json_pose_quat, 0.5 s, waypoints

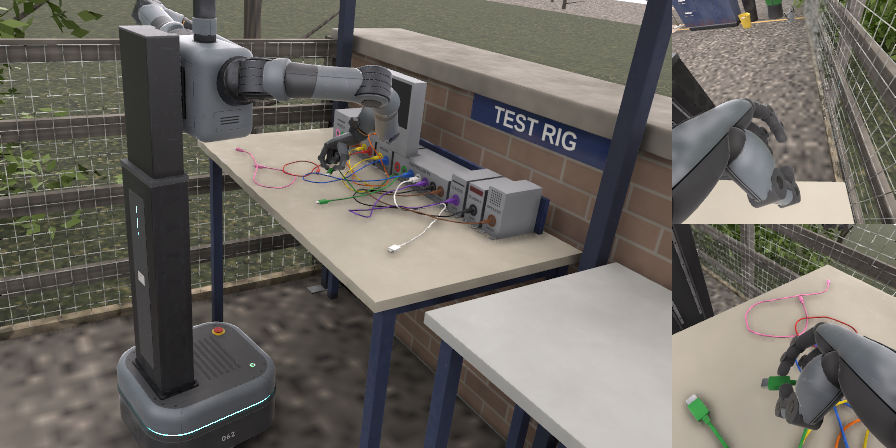R 412 -136 910, -35 -17 -92, -19 98 -11, 2, tips 14 33 108, 25 57 112, 6 45 63, -14 43 56. L 280 440 988, 5 47 -88, 97 19 16, 18, tips 17 -22 108, 26 -70 109, 6 -44 75, -13 -40 67. Base. Camera -771 -1588 1568, 59 70 -41, 78 -62 7
{"right": {"position": [0.412, -0.136, 0.910], "rotation": [0.186, 0.084, -0.976, 0.073], "gripper": 0.002, "thumb": [0.014, 0.033, 0.108], "index": [0.025, 0.057, 0.112], "middle": [0.006, 0.045, 0.063], "ring": [-0.014, 0.043, 0.056]}, "left": {"position": [0.280, 0.440, 0.988], "rotation": [0.130, -0.602, -0.761, -0.205], "gripper": 0.018, "thumb": [0.017, -0.022, 0.108], "index": [0.026, -0.070, 0.109], "middle": [0.006, -0.044, 0.075], "ring": [-0.013, -0.040, 0.067]}, "base": [0.000, 0.000, 0.000]}

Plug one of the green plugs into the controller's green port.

{"right": {"position": [0.390, -0.137, 0.891], "rotation": [0.188, -0.197, -0.962, 0.000], "gripper": 0.000, "thumb": [0.020, 0.055, 0.095], "index": [0.023, 0.035, 0.095], "middle": [0.006, 0.045, 0.064], "ring": [-0.014, 0.043, 0.057]}, "left": {"thumb": [0.018, -0.022, 0.108], "index": [0.027, -0.070, 0.109], "middle": [0.006, -0.043, 0.075], "ring": [-0.013, -0.040, 0.066]}}
